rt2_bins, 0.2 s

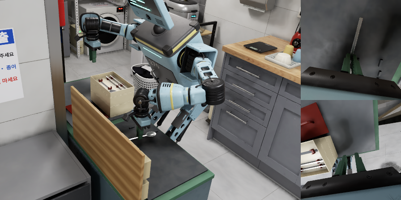R 433 -225 206, 0 0 -100, 0 -100 0, 24. L 481 341 37, 0 0 -100, -17 -99 0, 7. Base. Camera 1186 1276 903, -54 -68 -49, -80 59 8

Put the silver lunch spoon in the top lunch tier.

0 128 128 128 128 128 128 199 127 99 155 128 128 125 255 128 128 128
